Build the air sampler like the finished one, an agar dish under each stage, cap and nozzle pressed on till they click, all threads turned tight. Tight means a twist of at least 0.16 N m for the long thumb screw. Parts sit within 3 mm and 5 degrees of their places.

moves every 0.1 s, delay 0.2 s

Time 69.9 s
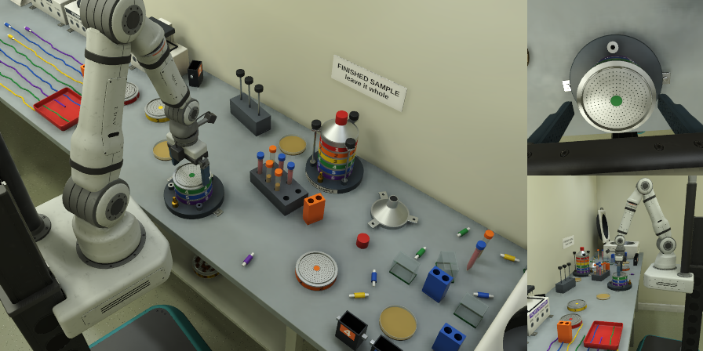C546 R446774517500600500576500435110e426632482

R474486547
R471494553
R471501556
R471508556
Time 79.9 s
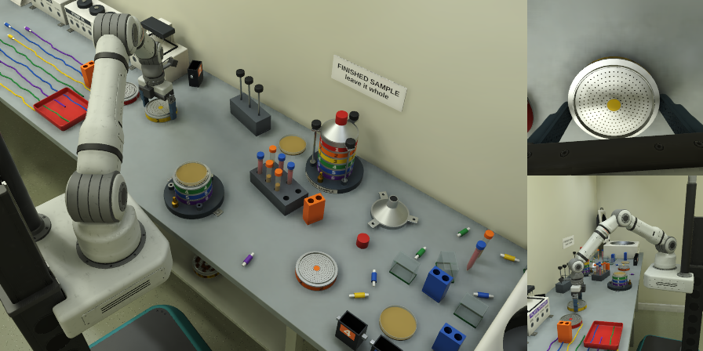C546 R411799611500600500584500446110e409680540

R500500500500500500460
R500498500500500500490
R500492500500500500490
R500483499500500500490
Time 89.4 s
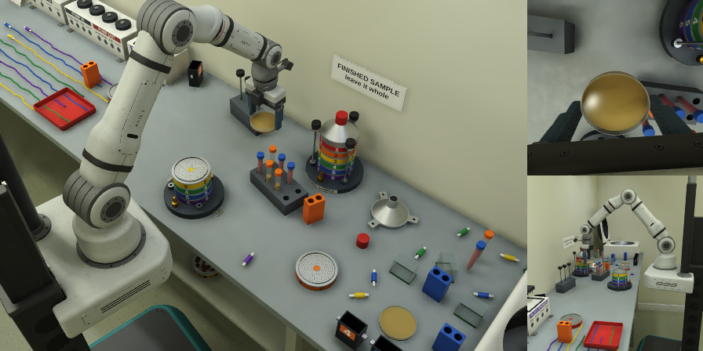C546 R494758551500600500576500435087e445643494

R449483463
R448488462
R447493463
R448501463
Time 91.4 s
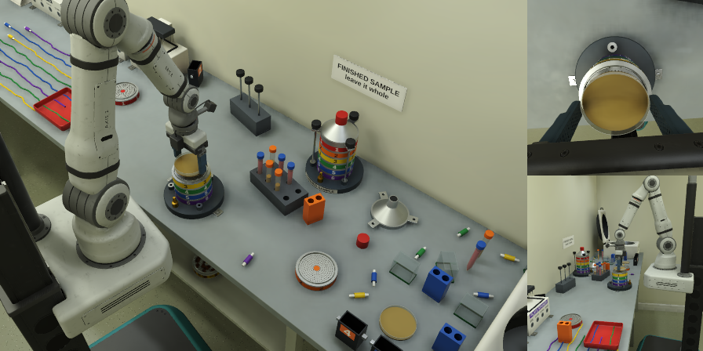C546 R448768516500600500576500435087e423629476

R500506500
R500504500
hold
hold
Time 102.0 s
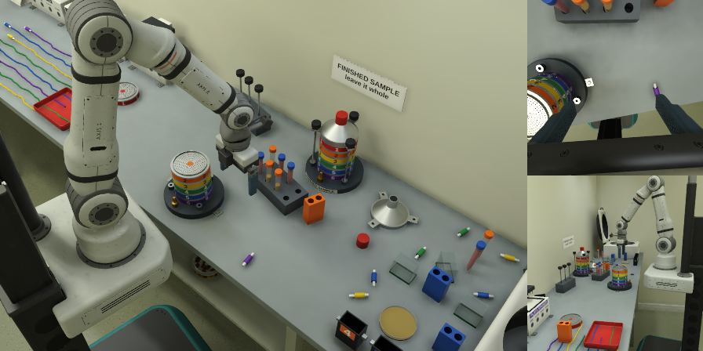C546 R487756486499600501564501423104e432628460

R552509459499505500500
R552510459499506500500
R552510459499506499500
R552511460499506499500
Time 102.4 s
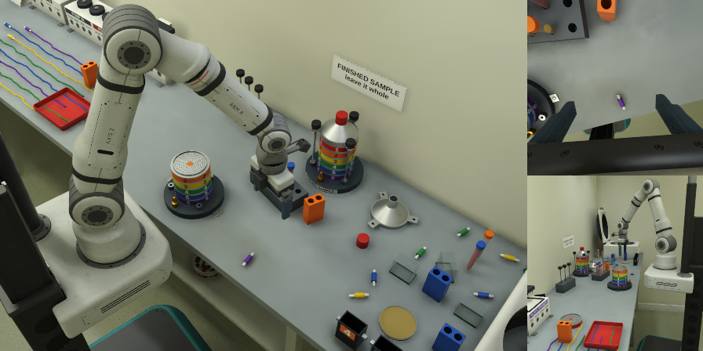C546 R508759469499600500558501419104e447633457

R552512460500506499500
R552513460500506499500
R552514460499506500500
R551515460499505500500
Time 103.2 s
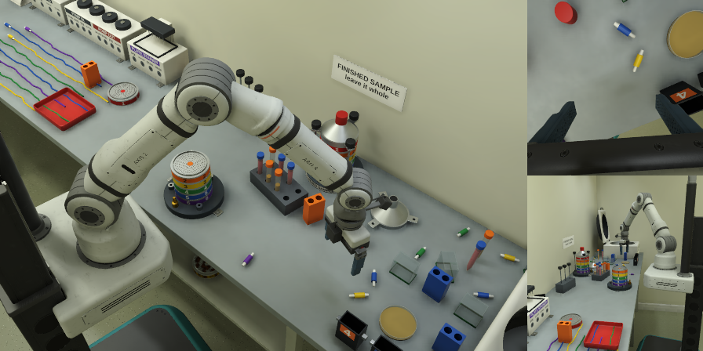C546 R550769437500600500544500410104e478655443

R549521462499505500500
R544523466499505499500
R538523471500504499500
R526521480500503499500
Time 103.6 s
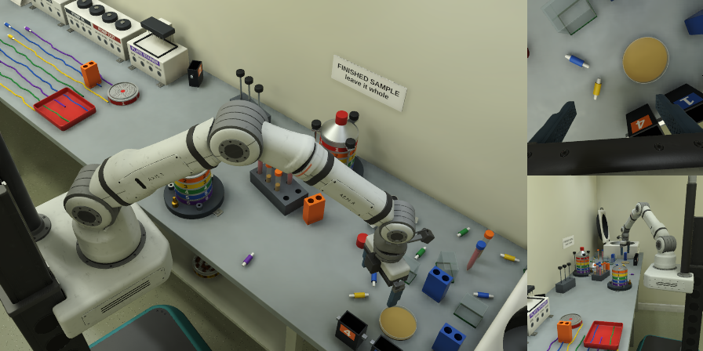C546 R570777421499600500537500407104e492674434

R515518488
R506510496
hold
R501500500
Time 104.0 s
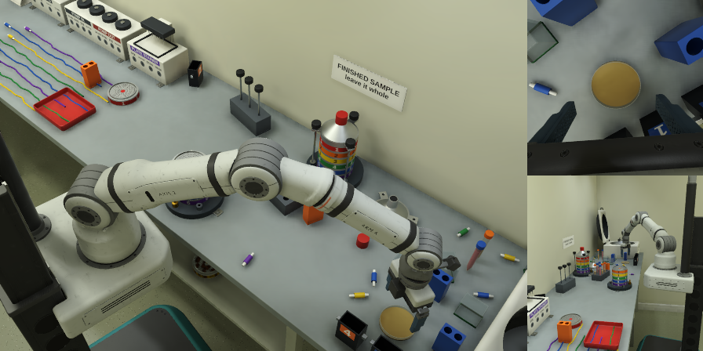C546 R579785414500600500534500406104e497686431

hold
hold
R500506501
R499513502
R499522502
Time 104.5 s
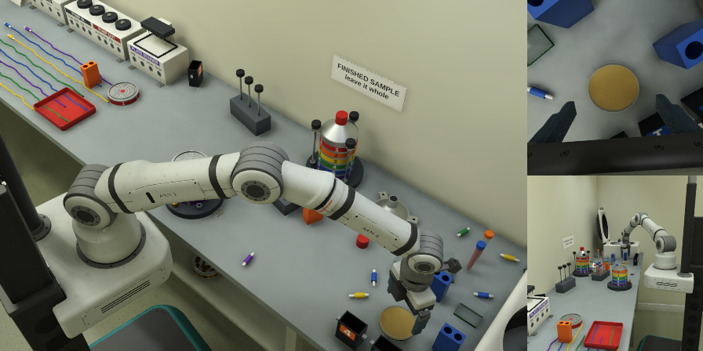C546 R580785414500600500534500406104e497686431

R499526501
R500524501
R500519500
R500513500
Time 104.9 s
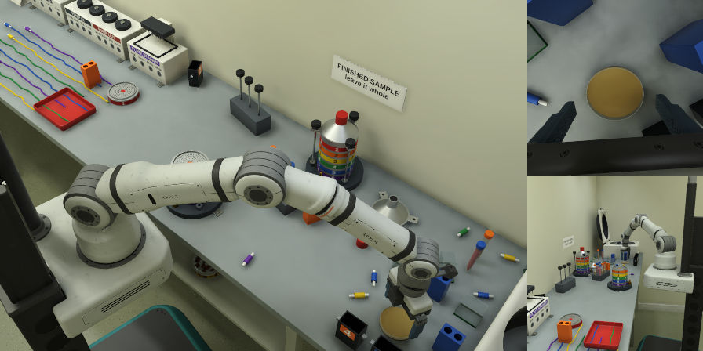C546 R579794414500600500534500406104e499691431

R500510500500501500481
R500506500
hold
hold
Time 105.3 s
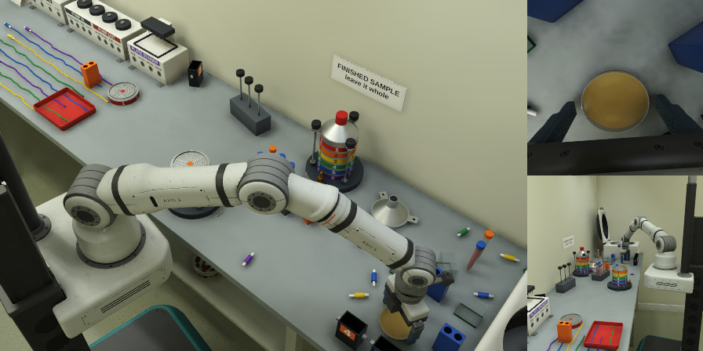C546 R579799415500600500533500406104e500694431

hold
hold
R500498500
R500492500
R499483500
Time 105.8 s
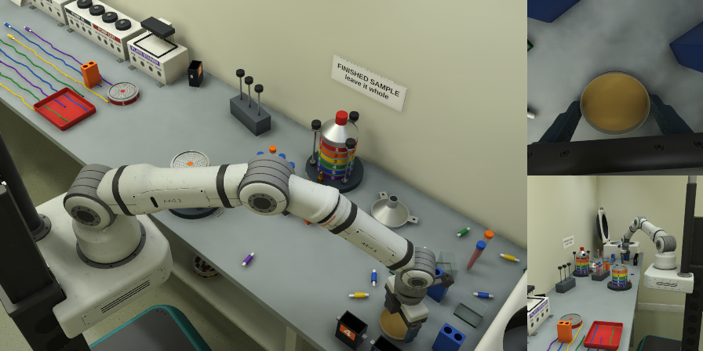C546 R579800415500600500533500406088e500694431

R497470502500499500500
R492460506
R481455516500498500500
R469455525500497500500
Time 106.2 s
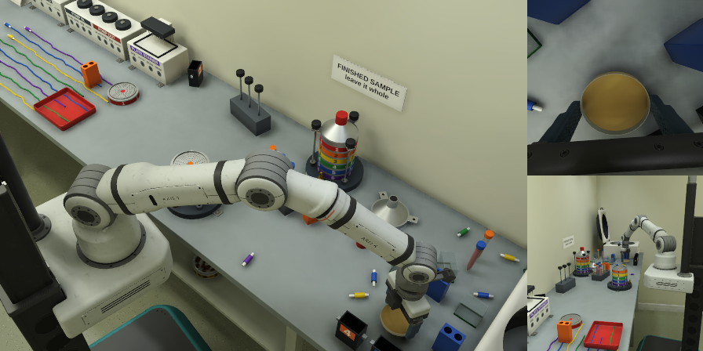C546 R579791415500600500534500406088e497686432

R460460531500495500500
R456465535500495501500
R454471537500495501500
R453474538500494501500
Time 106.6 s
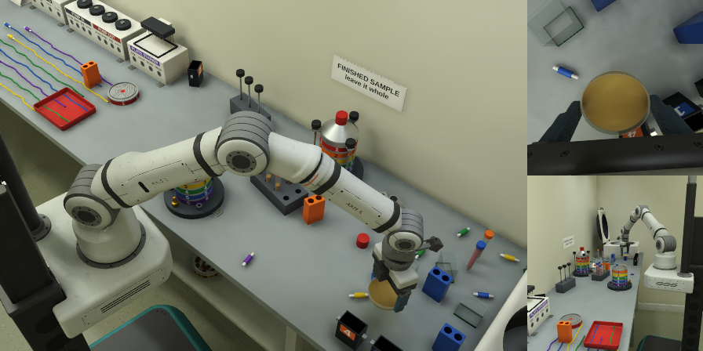C546 R566774425501600500538499408088e485663438

R451478538500494501500
R451480539501494501500
R450482540501494501500
R450483540500494501500
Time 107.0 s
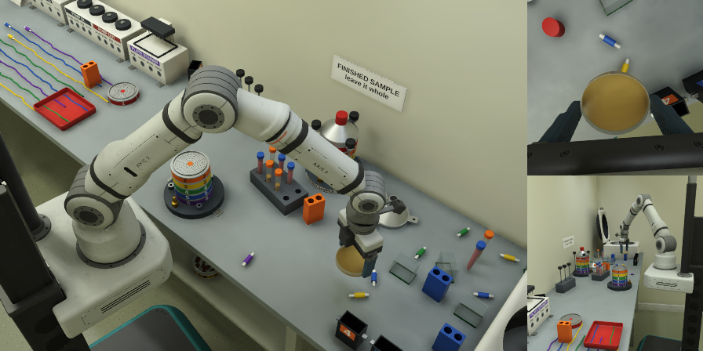C546 R546764440500600499545499411088e470647447

R450485540500495500500
R450486541500495500500
R449487541501494501500
R449488541501494501500
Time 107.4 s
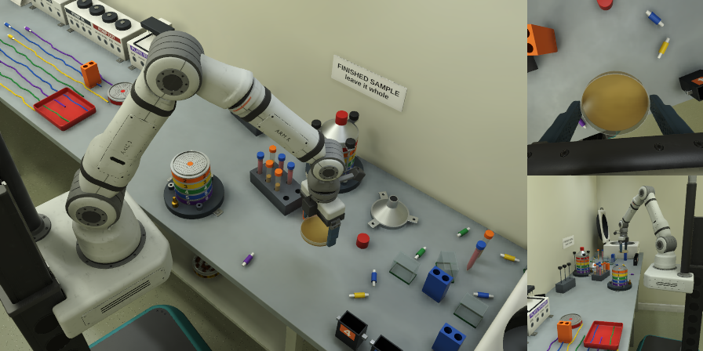C546 R526757457501600500552499415088e453636454

R450490541501494501500
R450491541500494501500
R449492541500494501500
R448492542500494501500
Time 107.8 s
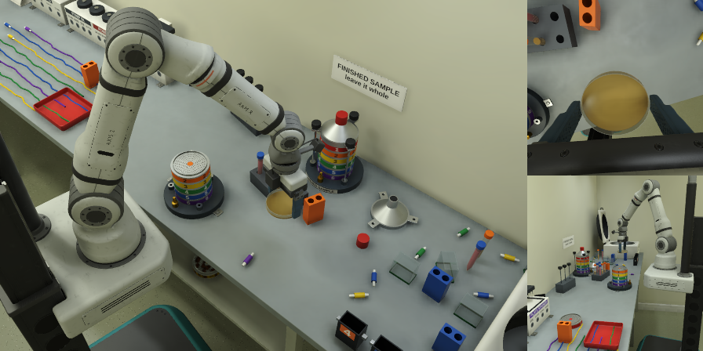C546 R505752473500600500559500419088e437629458

R448494542501494500500
R449495542501494501500
R449497542501494501500
R449499542500494501500
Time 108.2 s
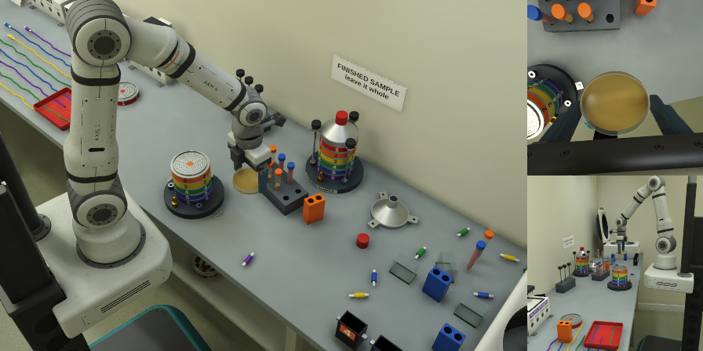C546 R484750489501600500566499425088e422626459

R448502542500494501500
R449505542501494501500
R454509538501494501500
R461513533501495501500
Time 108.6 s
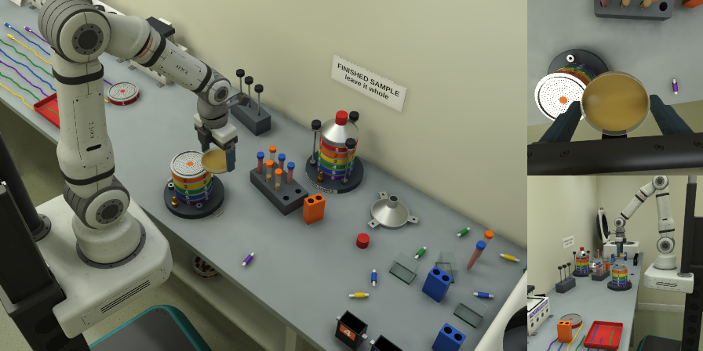C546 R463750506500600499572499430088e416625460

R473516523
R485516513
R494511506
R498504502500499500500
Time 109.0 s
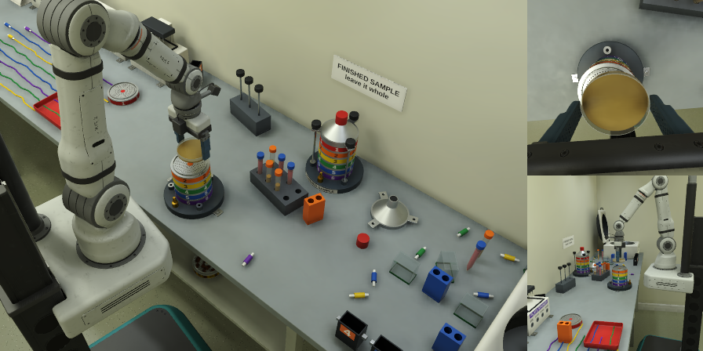C546 R449755517500600500576500435088e417626466

R500500501
hold
hold
R499504498
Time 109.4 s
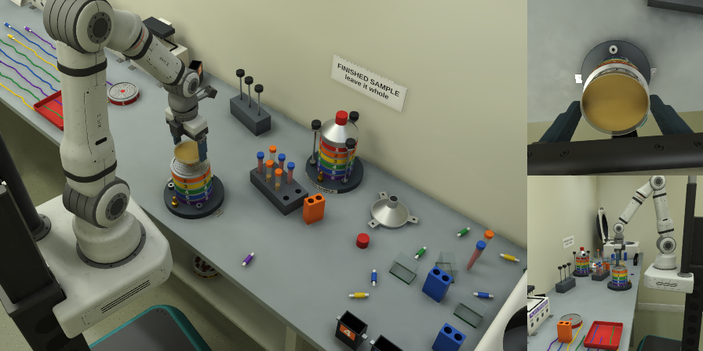C546 R448757518500600500576500435088e417627467

R497508495
R497513496
R498515498
R499513500
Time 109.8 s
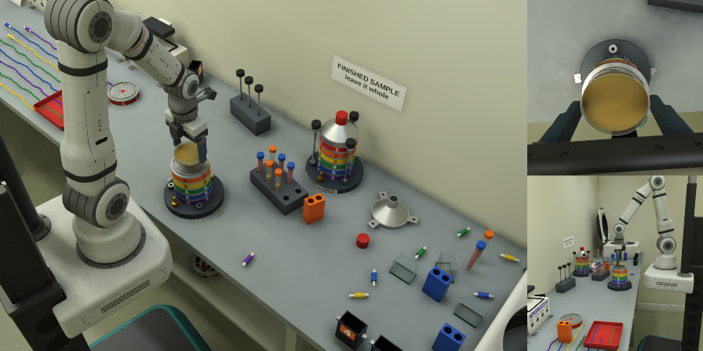C546 R448759517500600500576500435088e418627468

R500509500
R500507500
R500507500
hold
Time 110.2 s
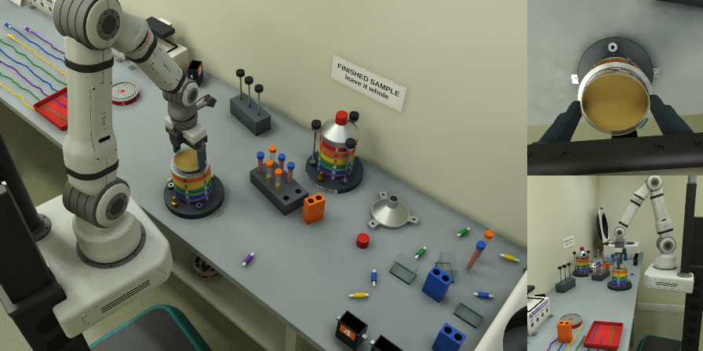C546 R448764516500600500576500435088e420628472

hold
hold
R500500500500500500511
hold
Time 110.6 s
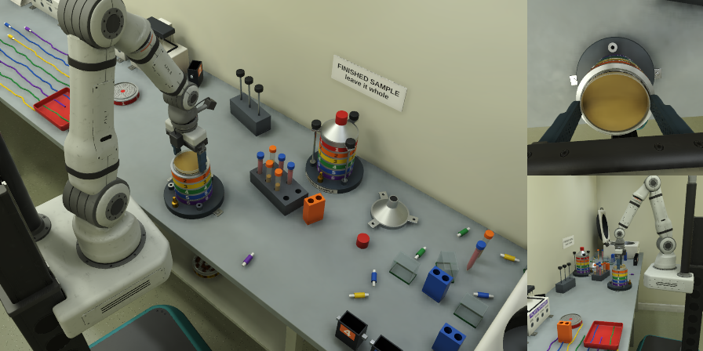C546 R447765516500600500576500435088e421628473

hold
hold
R500496500
R500489500
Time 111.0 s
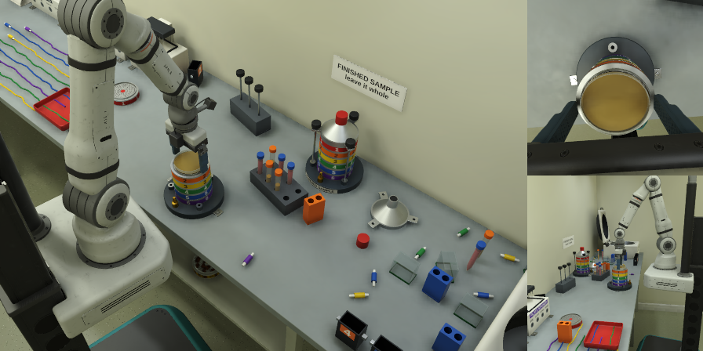C546 R447765516500600500576500435099e421628473

R498484503
R494481508
R487483519500499500500
R478486532500498500500
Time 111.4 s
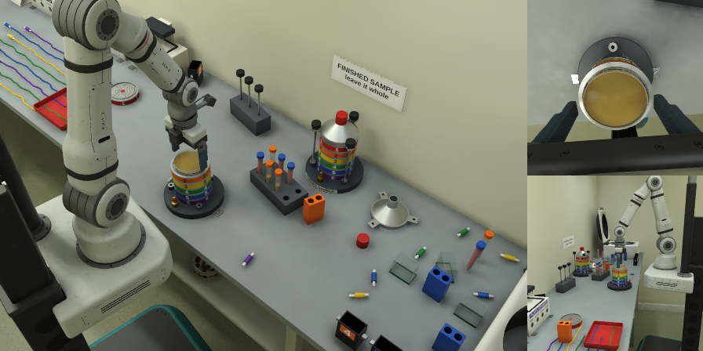C546 R447761517500600500576500435099e418627469

R470491544500497500511
R465495552500496501500
R463500556500496501500
R462504557501496501500
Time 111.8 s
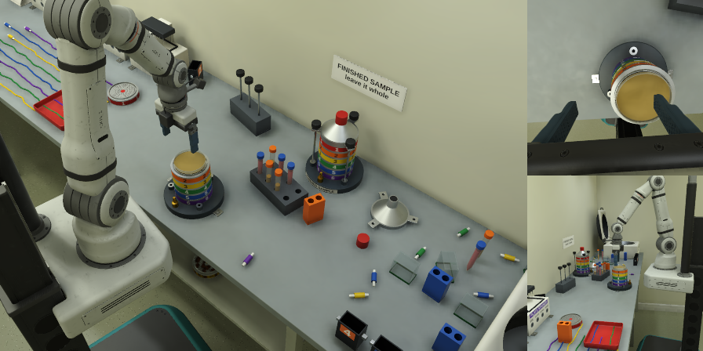C546 R438756531501600500578499437103e415628475

R461507557501496500500
R462508556501496500500
R462509556500497501500
R462511556500497501500
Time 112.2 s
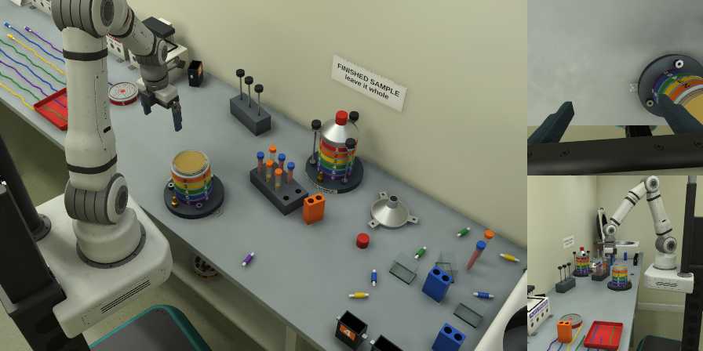C546 R422757554501600500581499442110e412633491

R462512556500496501500
R463513556501496500500
R463514556501496500500
R463516555501496501500
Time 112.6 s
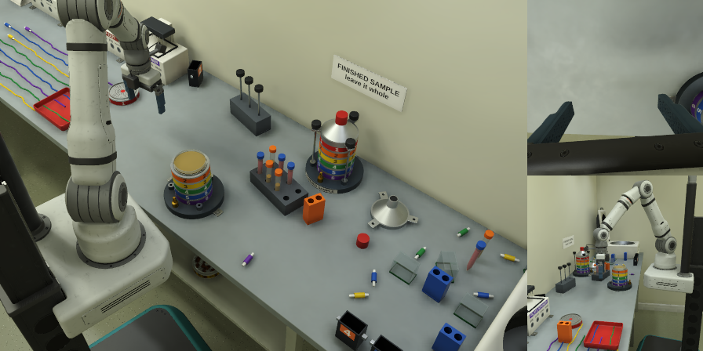C546 R407762577500600499584499446110e406643508

R463517555501496501500
R464518555501497500500
R464520555500497500500
R464522554500496501500
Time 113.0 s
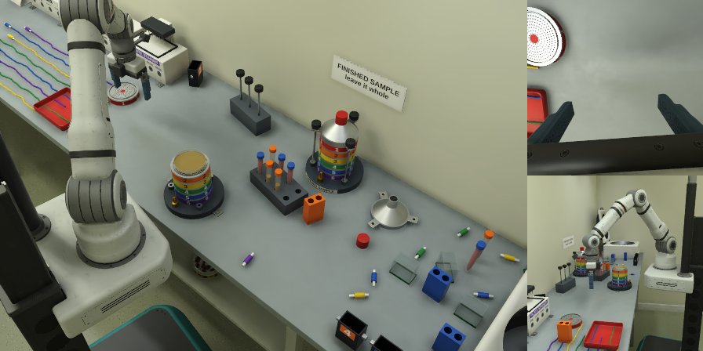C546 R392768599500600500587500451110e398658525

R467524551501496501500
R471525545501497500500
R477524535501498500500
R486522523
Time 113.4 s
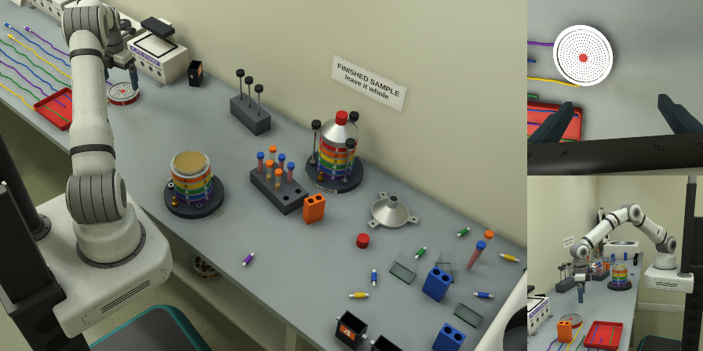C546 R378777620500600499589500455110e391681539

R494515512501499501500
R498507504
hold
hold
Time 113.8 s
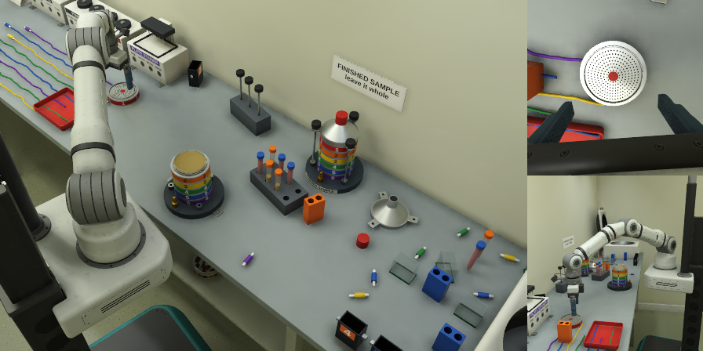C546 R372784628500600500590500457110e389692543

hold
R501509500
R501518500
R502528501
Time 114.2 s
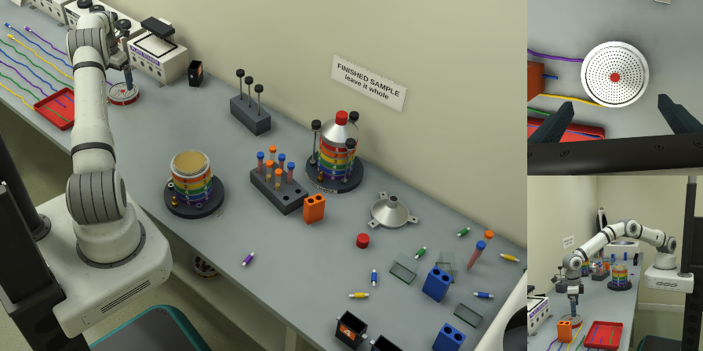C546 R372785628500600500590500457110e389692543

R502531503
R504528506
R505519510
R506509512
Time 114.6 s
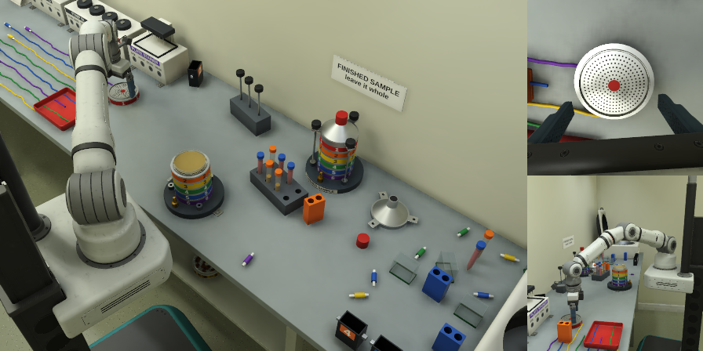C546 R373796629500600500590500457110e389700546

R506503511500500500460
R504501506500500500460
R501500502500500500460
R500500500500500500490
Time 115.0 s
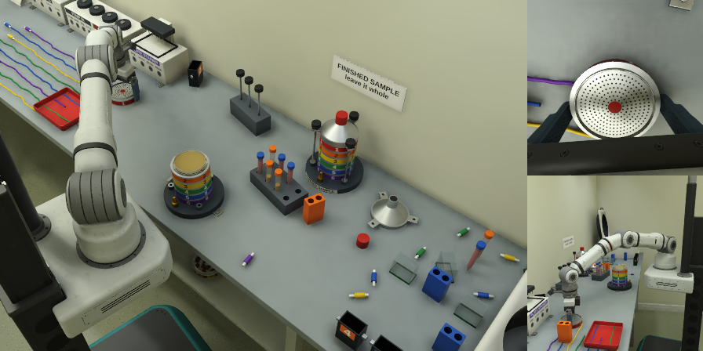C546 R375799634500600500590500457108e390708548

R500499500500500500490
R500492500500500500490
R500481499
R502465496
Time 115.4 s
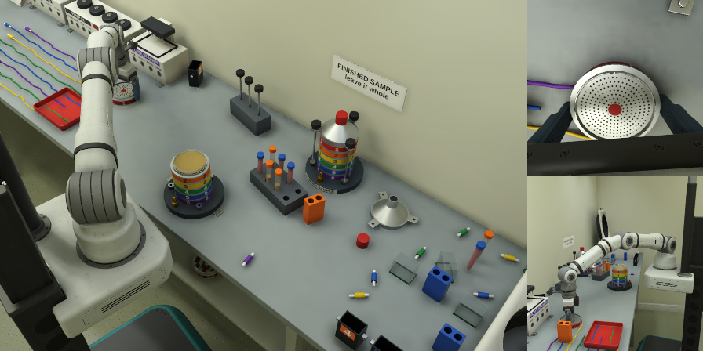C546 R375799634500600500590500457107e390708548

R506454490500501500500
R515449477500502500500
R523451464500503500500
R529457454500504499500
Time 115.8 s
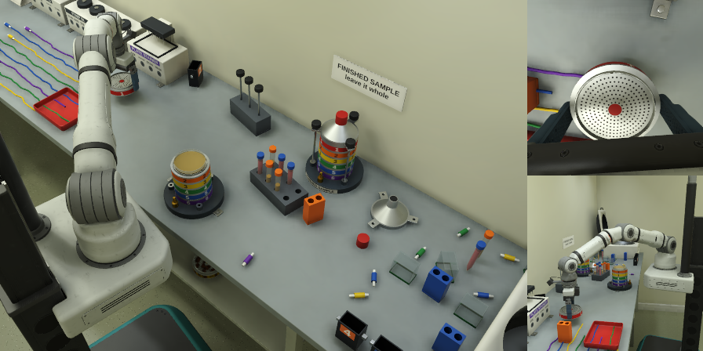C546 R378783630500600500590500456107e392691543

R532464449500505499500
R534470446499505500500
R535473445499505500500
R536477444499505500500
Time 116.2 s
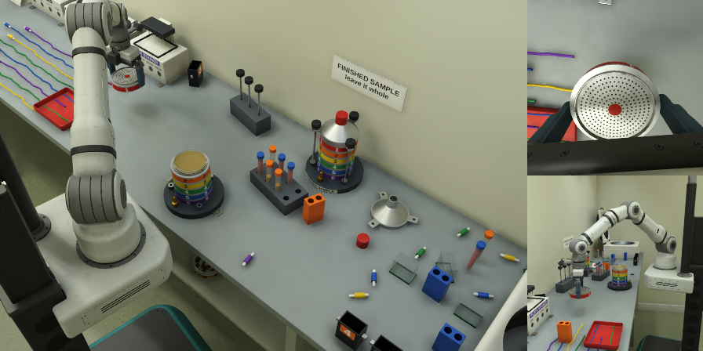C546 R389769612500600501587500451107e397668533

R536480443499505500500
R536483443499505500500
R537484443499505500500
R537486442500505499500
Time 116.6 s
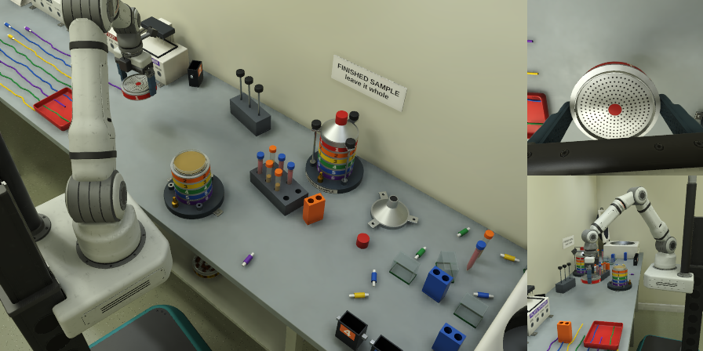C546 R405759587499600500583501444107e406645511

R537488442500505499500
R537489441499505500500
R538491442499505500500
R538493442499505500500
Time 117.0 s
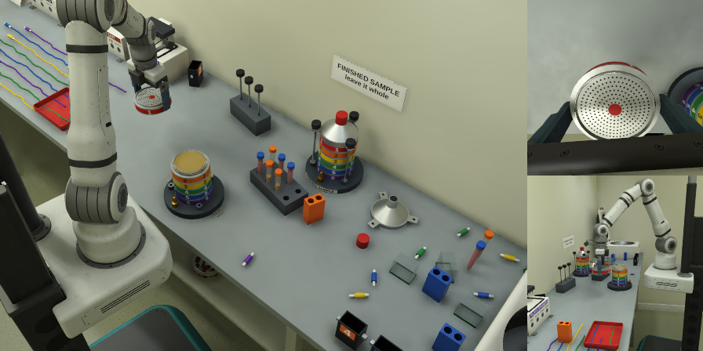C546 R420754563500600501579501439107e412634492

R538494441499505499500
R538497441499505499500
R538500442500505499500
R536504446500505500500
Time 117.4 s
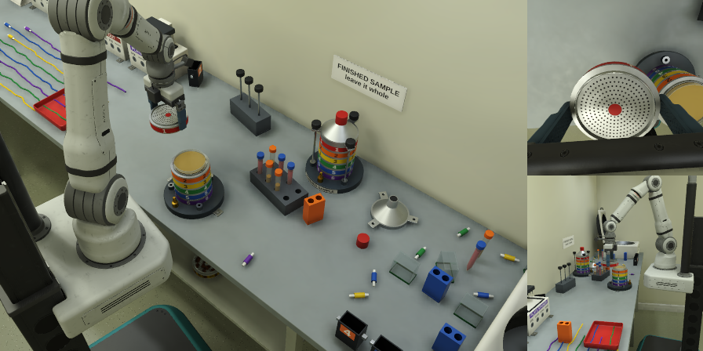C546 R435752539500600500574500433107e415628475

R531507452499505500500
R523511466
R514512480499502499500
R507509492
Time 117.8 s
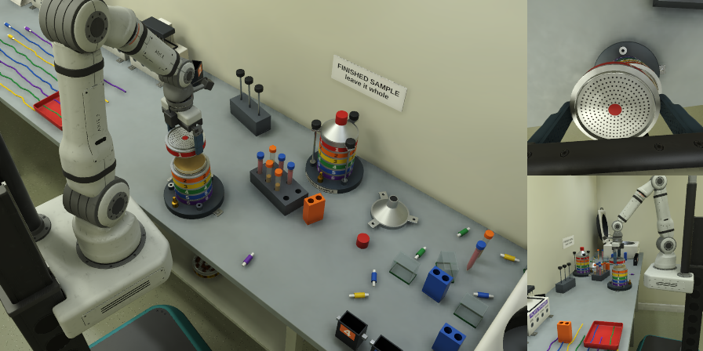C546 R447754520499600500570501429107e416626466

hold
hold
hold
R498502498
R496506495
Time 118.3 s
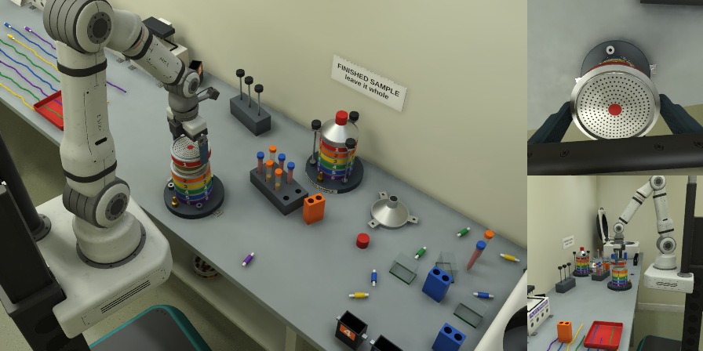C546 R449757518500600500570500428107e417627467

R496512495
R497515498
R499514500
R500509500
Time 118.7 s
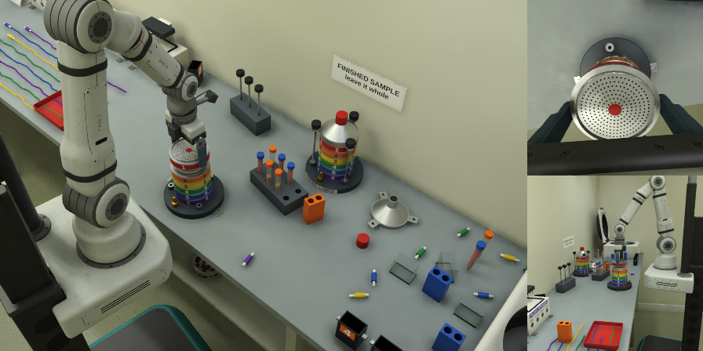C546 R447760516500600500570500428107e419627469

R500507499
R500506500
R500504500
hold
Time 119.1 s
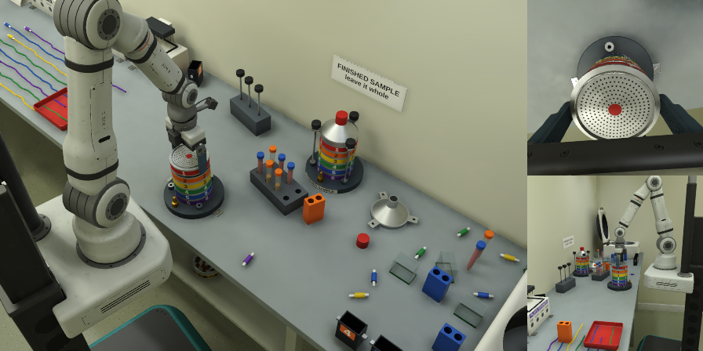C546 R447764516500600500570500428107e420628472

hold
R500500500500500500510
hold
R500496500
